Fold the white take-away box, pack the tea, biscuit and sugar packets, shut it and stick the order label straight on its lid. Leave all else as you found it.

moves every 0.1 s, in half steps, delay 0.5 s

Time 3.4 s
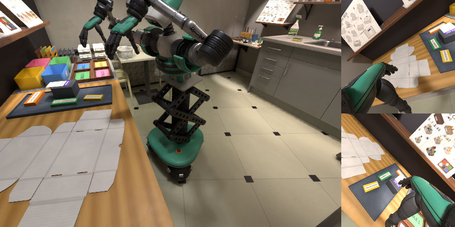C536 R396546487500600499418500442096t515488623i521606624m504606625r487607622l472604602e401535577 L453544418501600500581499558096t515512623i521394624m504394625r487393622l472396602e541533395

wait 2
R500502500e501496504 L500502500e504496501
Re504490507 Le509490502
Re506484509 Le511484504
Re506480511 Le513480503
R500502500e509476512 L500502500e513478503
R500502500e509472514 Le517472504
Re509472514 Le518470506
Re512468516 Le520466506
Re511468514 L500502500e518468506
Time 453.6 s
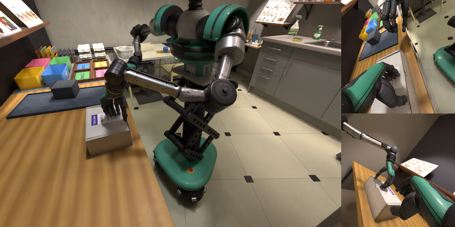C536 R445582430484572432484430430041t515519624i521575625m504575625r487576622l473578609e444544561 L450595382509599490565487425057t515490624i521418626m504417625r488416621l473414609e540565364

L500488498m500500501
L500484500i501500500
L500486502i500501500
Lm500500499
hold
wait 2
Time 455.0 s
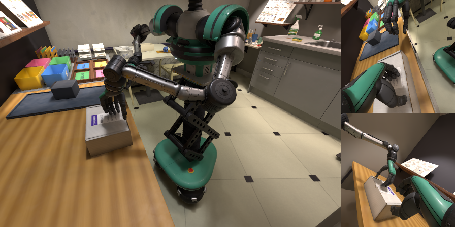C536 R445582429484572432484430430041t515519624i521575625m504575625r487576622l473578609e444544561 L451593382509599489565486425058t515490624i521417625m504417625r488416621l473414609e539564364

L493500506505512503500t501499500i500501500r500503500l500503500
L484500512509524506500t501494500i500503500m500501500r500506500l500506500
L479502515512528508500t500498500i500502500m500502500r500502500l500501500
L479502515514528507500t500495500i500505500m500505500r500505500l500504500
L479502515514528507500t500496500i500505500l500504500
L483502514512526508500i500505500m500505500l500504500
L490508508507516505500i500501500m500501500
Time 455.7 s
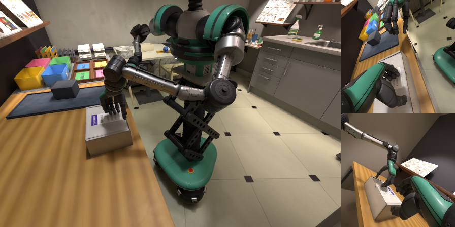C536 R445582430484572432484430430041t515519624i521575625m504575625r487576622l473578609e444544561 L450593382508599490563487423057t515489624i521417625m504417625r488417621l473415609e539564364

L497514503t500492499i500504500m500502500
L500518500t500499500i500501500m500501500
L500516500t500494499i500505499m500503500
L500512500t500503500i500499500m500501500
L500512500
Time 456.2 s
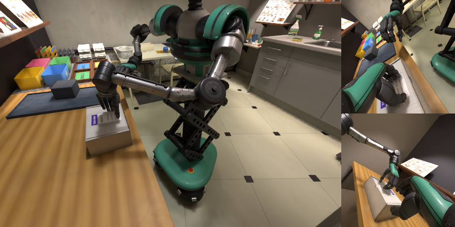C536 R445582430484572432484430430041t515519624i521575625m504575625r487576622l473578609e444544561 L444593386501600501542500409045t515483624i521423625m504422625r488424621l473422609e531564368

Lt499504500
Lt499504501
L502506500m500499501
L502498498
L499490496t499504501m500499501
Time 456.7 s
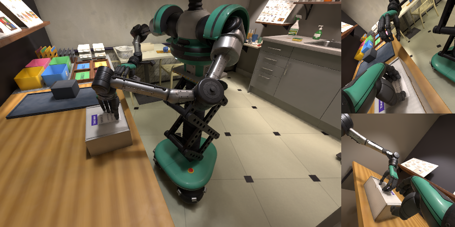C536 R446582430484572432484430430041t515519624i521575625m504575625r487576622l473578609e444544561 L444596387500600502540502408037t516479624i521427625m504425625r488424621l473422609e531565369

L491484494
L460484484t500499500
L429490472
L415498465m500500499
L422502468
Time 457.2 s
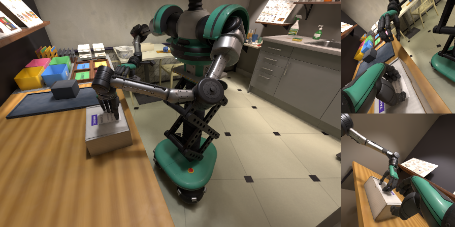C536 R445582430484572432484430430041t515519624i521575625m504575625r487576622l473578609e444544561 L444596387500600501540501408041t515481624i521425625m504425625r488424621l473422609e531565369

L451508480
L479512490
L497514497
L500510498
L500514500
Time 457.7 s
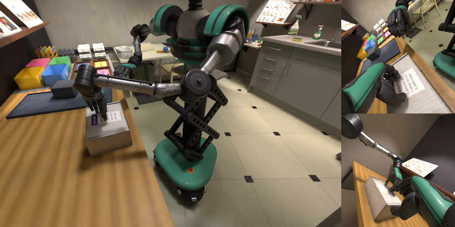C536 R445582430484572432484430430041t515519624i521575625m504575625r487576622l473578609e444544561 L431594381500600502540502408043t515482625i521425625m504424626r488424621l473422609e518557372

L500516500
L500516500
hold
L502508498t499499500
L502502500
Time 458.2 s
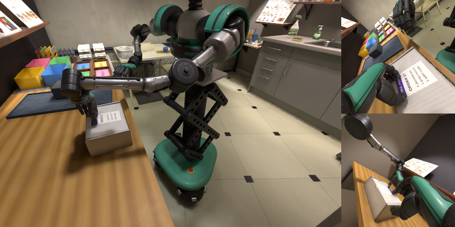C536 R446582430484572432484430430041t515519624i521575625m504575625r487576622l473578609e444544561 L425595379500600501540501408042t515482625i521425625m504424625r488424621l473422609e510552377

L502492500m500501501
L502482502
L502482502
L502492502
Lm500500499
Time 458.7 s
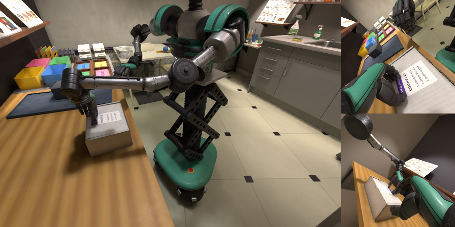C536 R446582430484572432484430430041t515519624i521575625m504575625r487576622l473578609e444544561 L425596379500600501540501408042t515481624i521425625m504424625r488424621l473422609e510552377

hold
L503496497t500502500i500498500m500498500r500499500l500499500
L525482484495488497500
L549468469489476494500t500503500i500498500m500497500r500498500l500498500
L562462462486470493500t500503500i500498500m500497500r500497500l500497500e571514448
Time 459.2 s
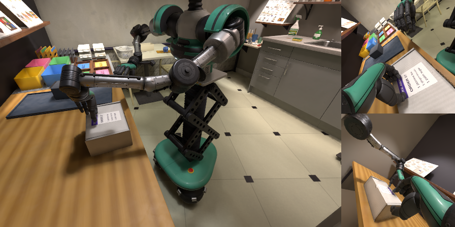C536 R445582430484572432484430430041t515519624i521575625m504575625r487576622l473578609e444544561 L425593379500600501540501408041t515481624i521425625m504425626r488424621l473422609e511552376

L563460462488470492500i500498500
L563462462490474492500t500503500i500497500m500497500r500497500l500497500
L565466460492478491500m500498500
L570474452495486495500t501504500i500496500m500496500r500496500l500496500
L577480447498494498500t501502500i500498500m500498500r500498500l500498500
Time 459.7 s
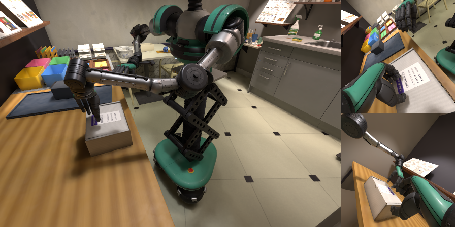C536 R445582430484572432484430430041t515519624i521575625m504575625r487576622l473578609e444544561 L431589374502600496550496413046t515483624i521423625m504423625r488422621l473420609e517554371

L580484444500498498500t500505500i500495500m500495500r500495500l500496500
L580484442t500502500i500498500m500498500r500498500l500499500
L580484442t500506500i500495500m500495500r500495500l501498500
L580486442t500502500i500498500m500498500r500498500l500498500
L582486442t500506500i500494500m500494500r500494500l500497499
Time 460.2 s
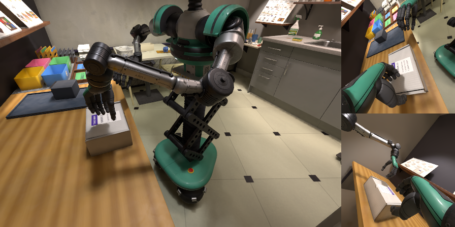C536 R445582430484572432484430430041t515519624i521575625m504575625r487576622l473578609e444544561 L449580363509599489565486425054t515488624i521418625m504418625r488418621l472415609e534555361

L575486447m500496500r500496500l500496499
L548490467
L518496488
hold
hold
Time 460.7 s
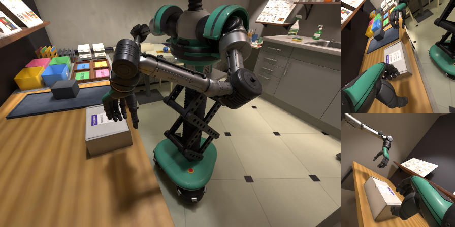C536 R445582430484572432484430430041t515519624i521575625m504575625r487576622l473578609e444544561 L470576348509599489565486425065t515493624i521413625m504413625r488413621l472411609e552553355

hold
hold
hold
hold
hold
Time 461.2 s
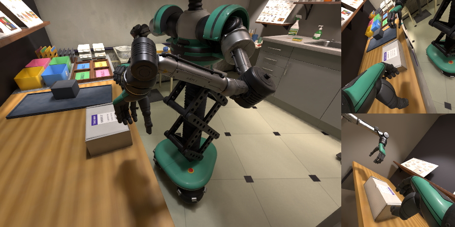C536 R445582430484572432484430430041t515519624i521575625m504575625r487576622l473578609e444544561 L479575342509599490565486425072t515497624i521409625m504410625r488409621l473409609e560551354

hold
hold
hold
hold
hold
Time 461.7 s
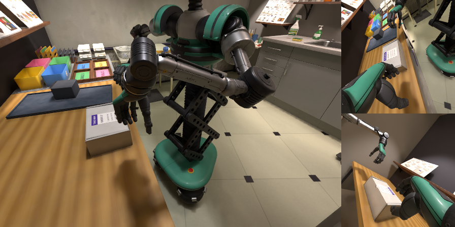C536 R445582430484572432484430430041t515519624i521575625m504575625r487576622l473578609e444544561 L479575342510599490565486425072t515497624i521409625m504410625r488409621l473409609e560551354

hold
hold
hold
hold
hold
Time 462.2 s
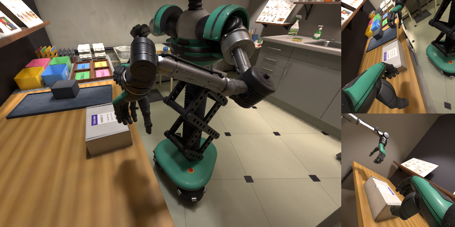C536 R445582430484572432484430430041t515519624i521575625m504575625r487576622l473578609e444544561 L479575342510599490565486425072t515497624i521409625m504410625r488409621l473409609e560551354

done
